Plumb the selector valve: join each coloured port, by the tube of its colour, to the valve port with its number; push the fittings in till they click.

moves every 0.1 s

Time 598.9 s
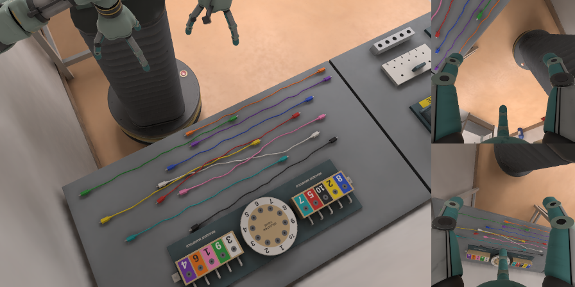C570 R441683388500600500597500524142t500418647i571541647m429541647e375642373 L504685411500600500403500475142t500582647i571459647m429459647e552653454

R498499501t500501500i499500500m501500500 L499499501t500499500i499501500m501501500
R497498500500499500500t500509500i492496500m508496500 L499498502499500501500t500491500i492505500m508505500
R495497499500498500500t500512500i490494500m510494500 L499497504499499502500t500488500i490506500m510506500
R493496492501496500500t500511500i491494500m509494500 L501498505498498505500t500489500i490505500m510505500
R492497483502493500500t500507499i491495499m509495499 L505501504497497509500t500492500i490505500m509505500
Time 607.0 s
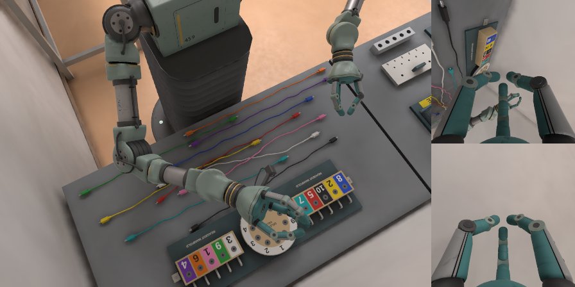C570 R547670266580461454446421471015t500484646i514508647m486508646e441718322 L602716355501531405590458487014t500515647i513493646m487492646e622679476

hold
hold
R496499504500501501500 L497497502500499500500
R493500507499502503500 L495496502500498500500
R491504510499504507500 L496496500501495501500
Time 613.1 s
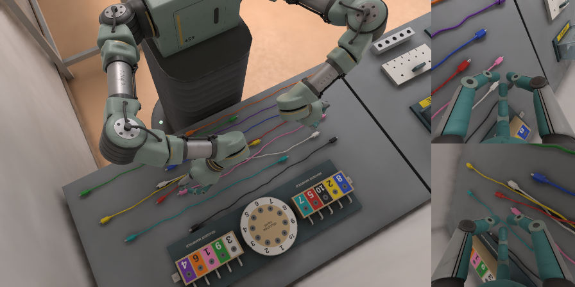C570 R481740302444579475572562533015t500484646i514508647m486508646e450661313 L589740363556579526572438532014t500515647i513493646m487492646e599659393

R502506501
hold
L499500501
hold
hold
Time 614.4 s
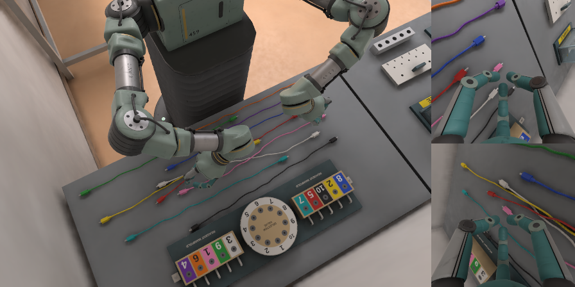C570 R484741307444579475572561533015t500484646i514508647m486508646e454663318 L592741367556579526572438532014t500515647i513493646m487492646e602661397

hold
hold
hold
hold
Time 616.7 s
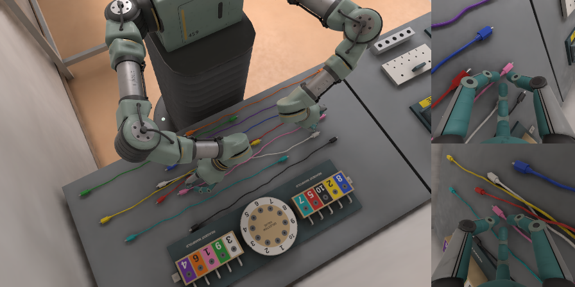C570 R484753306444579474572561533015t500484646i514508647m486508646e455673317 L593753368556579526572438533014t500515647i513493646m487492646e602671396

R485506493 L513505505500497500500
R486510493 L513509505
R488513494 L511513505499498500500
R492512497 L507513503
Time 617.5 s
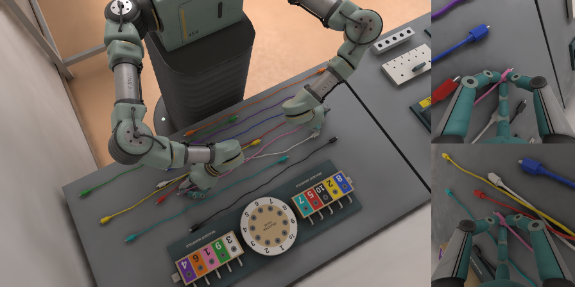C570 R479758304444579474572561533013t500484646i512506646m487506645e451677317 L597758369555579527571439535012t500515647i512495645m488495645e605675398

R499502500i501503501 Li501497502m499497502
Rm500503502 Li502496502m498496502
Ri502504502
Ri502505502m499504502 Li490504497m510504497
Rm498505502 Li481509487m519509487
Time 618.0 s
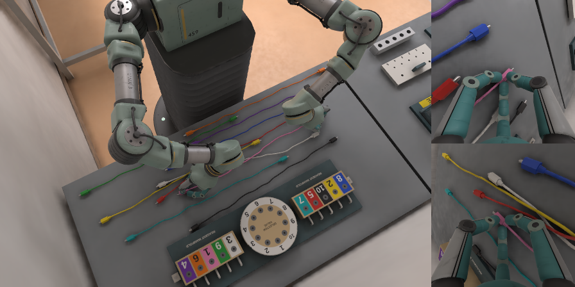C570 R479758304444579474572561533012t500484646i513505646m488505646e451677317 L597759369555579527571439535008t500516647i510497645m491496645e605675398

Ri502506502 Li483508488m517508488
Rm497506503 Lt500498499i486505491m513505491
Ri502507503m497507503 Lt500496498i486503492m513502492
Ri502508503m496507503
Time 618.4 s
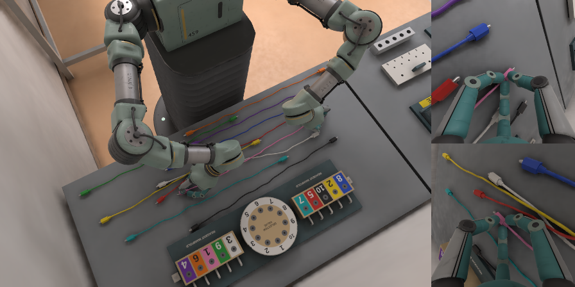C570 R479758303444579474572562533012t500484646i513505646m488506646e451677317 L597759369555579527571439535007t500517647i509499643m492499643e605676398

Rm496507503 Li487503492
Rm495508503
Ri503509503
Rm495508503
Ri503509503
Rm494509503
Ri503510503
hold
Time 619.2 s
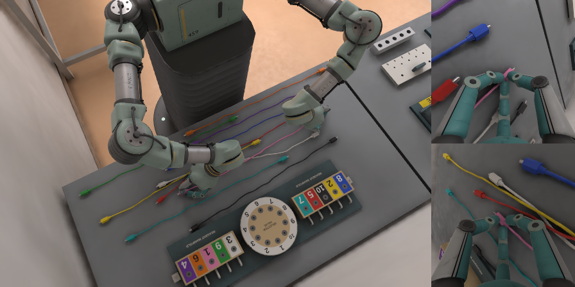C570 R479758303444579474572562533013t500484646i513506646m488507646e451677317 L597759369555579527571439535007t500517647i509498643m492498643e605676398

Ri504510503m493509504
Ri491496498m510495497
Ri481490488m518490488
Ri483491488
Ri487496491m514495491
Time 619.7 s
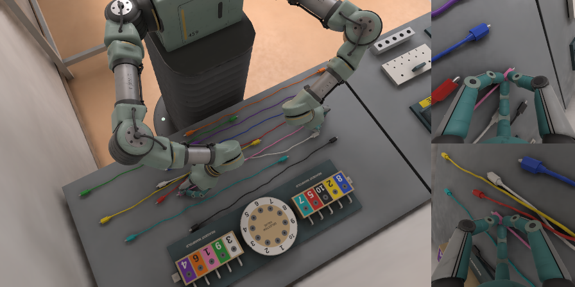C570 R479759303444579475572561533007t500483647i509501644m492501643e451677317 L597759369555579527571438535007t500517647i509498643m492498643e605676398

Ri488499494m513498493 L500499502500500500500
Rm512498493
Ri489500494
hold
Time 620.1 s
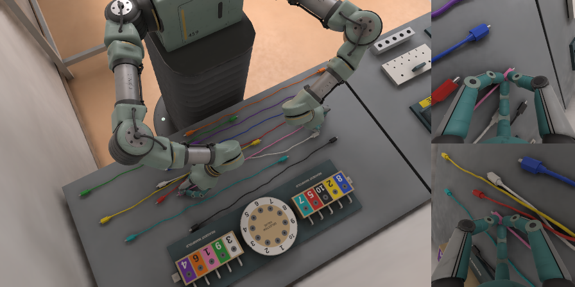C570 R479759304444579474572562533007t500483647i509501643m492502643e451677317 L597759369555579527570438535007t500517647i509498643m492498643e605675398

hold
hold
R500492501 L499492500
R501483501500501499500e498493499 L497483498499499501500e500493500
R503466500501504496500 L493466493498496503500e500479501
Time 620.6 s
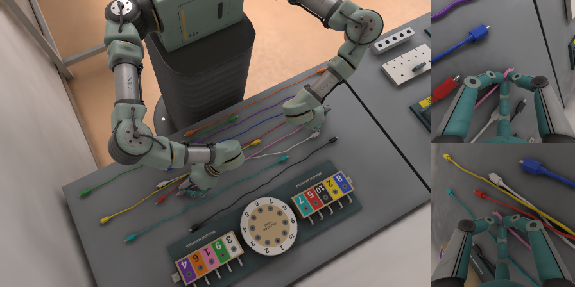C570 R479756303444579475572561532007t500483647i509502643m492502643e450676317 L597757369555579527571439536007t500517647i509498643m492498643e605674398

R504452497501507493500 L488452488495492505500e498467501
R505445493502511489500 L483445481493488508500e496463500
R504446490503515486500 L480446477491484510500
R503452487503517484500 L479452473489482512500
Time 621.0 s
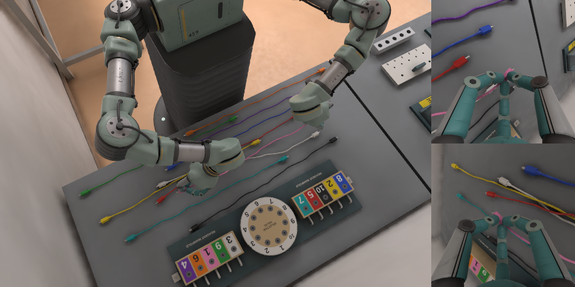C570 R481741302451585483582552525007t500483647i509502643m492502643e445666317 L592741363545585527570447549007t500517647i509498643m492498643e604664399

R503459485503518484500 L479459471488481513500
R502465484503518484500 L480465470488481513500
R502469484503518483500 L480469470488481513500
R501471483503518483500 L480472470488481513500
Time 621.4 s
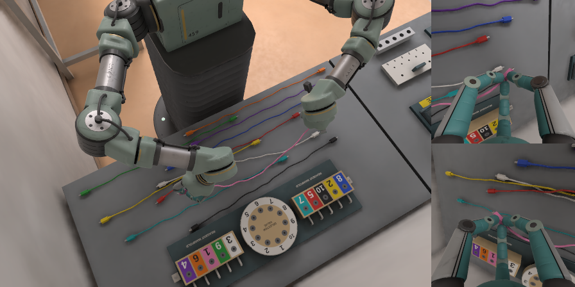C570 R482731297464593494593536509007t500483647i509502643m492502643e437660318 L586731354527593524564464568007t500517647i509498643m492498643e603657399

R501474483503518483500 L480474470488480513500
R501475482503518483500 L479475469488480513500
R502476481503518483500 L479476468488480513500
R502477481503518483500 L478477466488481513500
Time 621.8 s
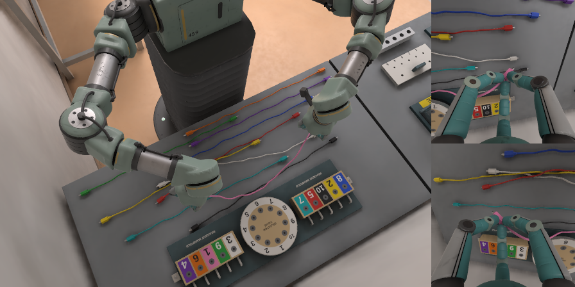C570 R483724291482598502598519492007t500483647i509502643m492502643e430658318 L579724343510598516551482584007t500517647i509498643m492498643e601654398

R503478480503518483500 L477478465488481512500
R503478480503518483500 L476478463488481512500
R504478479502518483500 L475478461488481512500
R504479477502518483500 L475479459487481512500
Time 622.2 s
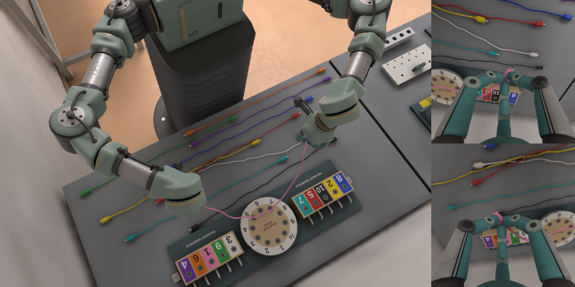C570 R485718285500600507596502473007t500483647i509502643m492502643e425658319 L571718331495600504535498594007t500517647i509498643m492498643e599653396

R505479476501518483500 L474480457486481512500
R506480474501518482500 L474481454485482512500
R508480473499517481500 L474481450485482511500
R509482470498516481500 L475481446483483510500
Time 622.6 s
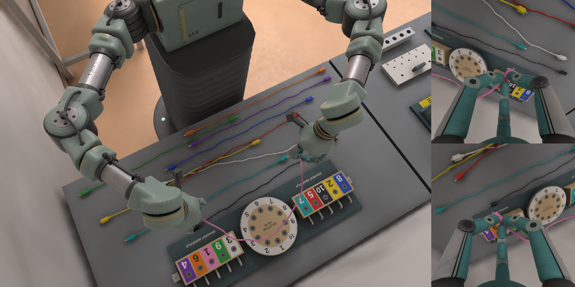C570 R487712276521598506588484456007t500483647i509502643m492502643e422659319 L562712316484598487515515598007t500517647i509498643m492498643e595654392

R511483468495515480500 L475482442482484509500
R512484465493513480500 L478484438479486506500
R514486463489511480500 L482487435477488504500
R515490462486509481500 L486490433476491500500
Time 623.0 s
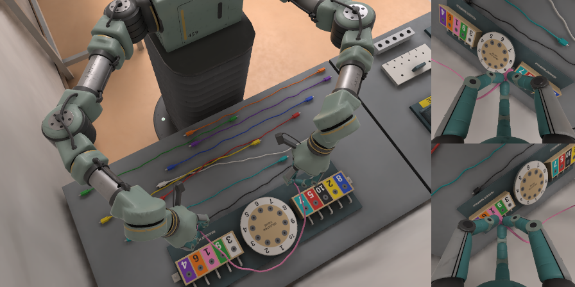C570 R491707265541591495576463446007t500483647i509502643m492502643e420662319 L556707296481592464499536593007t500517647i509498643m492498643e588656386

R516493462483507482500 L491494433475493498500
R516499463481505483500 L495499435475496494500
R516504464479503484500 L497504438474497492500
R515514467478501486500 L498515442475499490500
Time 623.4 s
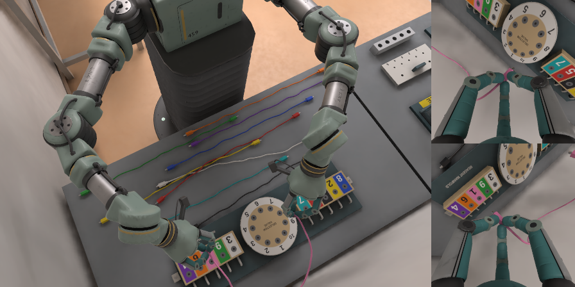C570 R497707252556580476564441452007t500483647i509502643m492502643e418668319 L554707274488580442497559581007t500517647i509498643m492498643e579661379

R513525472478500487500 L497526448476499489500
R508540483482500490500 L495542463481500490500e474536486
R502552494486500492500e489538503 L493553479486500492500
R498554503 L492556495491500495500
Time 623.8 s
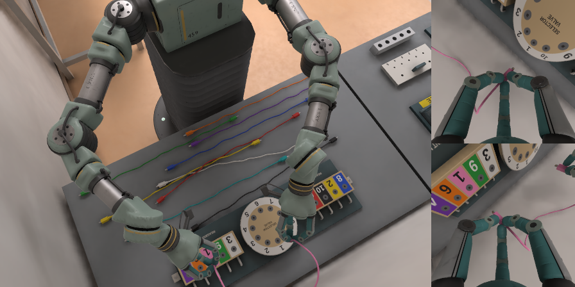C570 R499720245563568463558427464007t500483647i509502643m492502643e415679320 L553719262495568427503573568007t500517647i509498643m492498643e571671374

R497549509 L492550504
R497537510 L494538508
R498525509 L497526508
R499513506 L498514507
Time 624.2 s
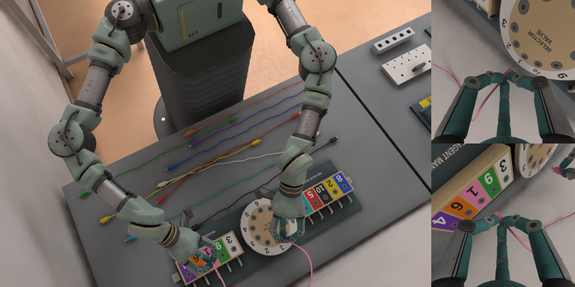C570 R498732248564566461556425466007t500483647i509502643m492502643e411686321 L551732263496566425504575566007t500517647i509498643m492498643e571678374

R499505504 L499506505
hold
R500499502
hold
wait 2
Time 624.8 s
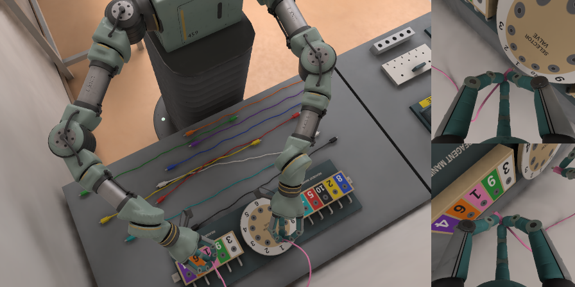C570 R498733248564566461556425466007t500483647i509502643m492502643e411687322 L551733263496566425504575566007t500517647i509498643m492498643e572679374

hold
L500498504
R501497503 L501497505
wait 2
L500498503
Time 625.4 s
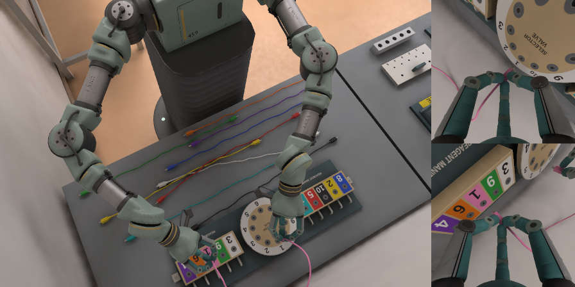C570 R498732248564566461556425466007t500483647i509502643m492502643e411687322 L551733263496566425504575566007t500517647i509498643m492498643e572679375

hold
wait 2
R500501502 L500501503
R500503502 L499504503499501500500
R500507502500501500500 L499507503
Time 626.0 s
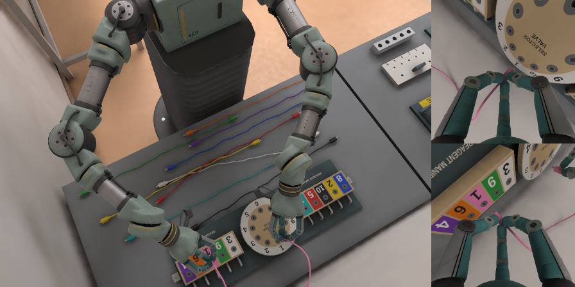C570 R498733248564566461556425466007t500483647i509502643m492502643e411687322 L551733263496566425504575566007t500517647i509498643m492498643e572679375

R500508502 L499509503
R500509501 L499510503
R500510501 L499510503
R500510501500500501500 L499510503499500500500
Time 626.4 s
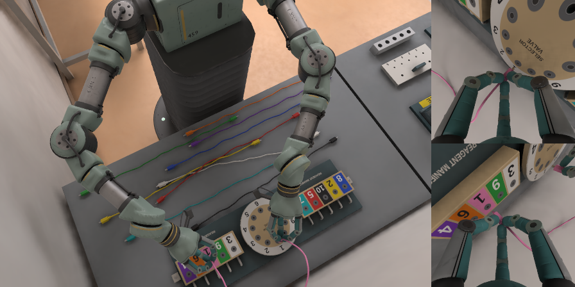C570 R498737248564566461556425465007t500483647i509502643m492502643e411688322 L550737263496566425504575566007t500517647i509498643m492498643e572681375

R500510502 L499509503
R500508502 L499508503
R500506502 L499507503
R500505502 L500506503
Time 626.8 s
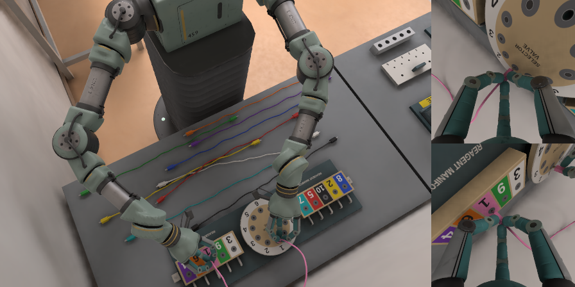C570 R498740248564567461557425465007t500483647i509502643m492502643e412690322 L550740263496565424504576565007t500517647i509498643m492498643e571684375

R500504502 L500505503
R500505502 L500505503
R500506502 L500506503
R500508502 L500507503
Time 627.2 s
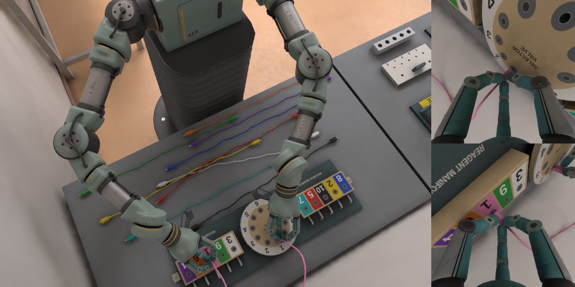C570 R498741248564566461557425465007t500484646i509503644m492503644e412691322 L550741263496565424504576565006t500516646i509498643m492497643e571685375

R500508502 L500508503
R499507502
L500506503
hold
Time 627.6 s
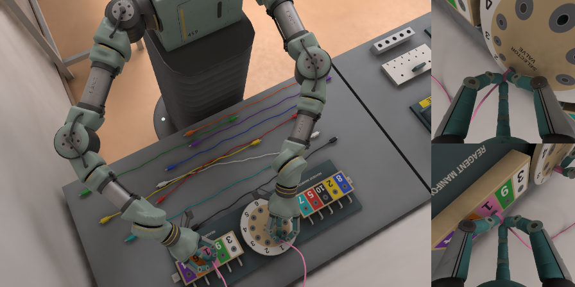C570 R498742248564566460556425466007t500484646i509504644m492504644e412692322 L550742264496565424504576564006t500515646i509496643m492496643e571686375

R500505502501500501500
L500505503
hold
hold
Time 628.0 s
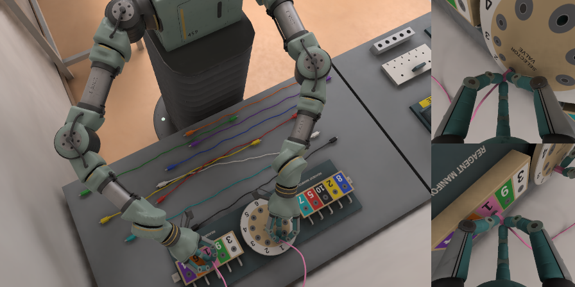C570 R498742248564566461556425465007t500484646i509505644m492505644e412692322 L550742264496565424504576564006t500515646i509496643m492496643e571686375

R499508502 L500509504
R498512503 L500513505
R497515504 L500516506
R496517504 L501517506
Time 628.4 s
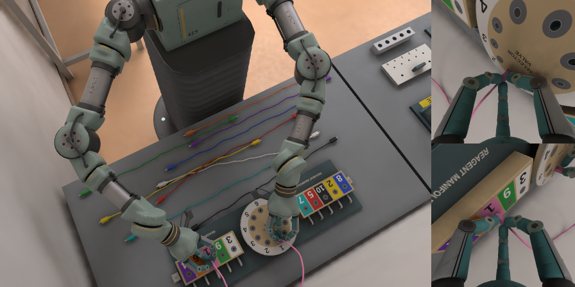C570 R497743248564566460556425465008t500484646i509506644m492506644e412693322 L550743264496564423504577564007t500514646i509495644m491494644e571687375

R497516503 L501515505
R498516503 L500516505
Li487510491m513510491
L500514504i487510491m514509491
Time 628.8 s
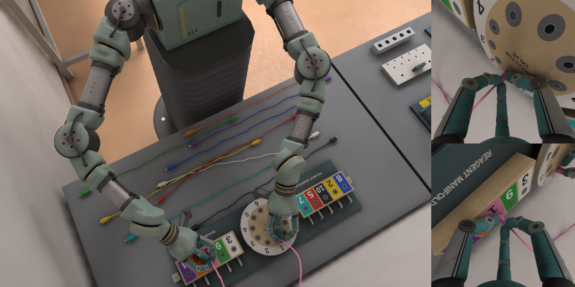C570 R497744249565565460555424466011t500484646i509509644m492509644e412694323 L550744265496563423504577563010t500514646i508491644m491491644e571688375

R501509501 L500509502
R502505500 L500505501e496499498
R503500500 L500500499e495496498
R504496499 L500496498e494494497
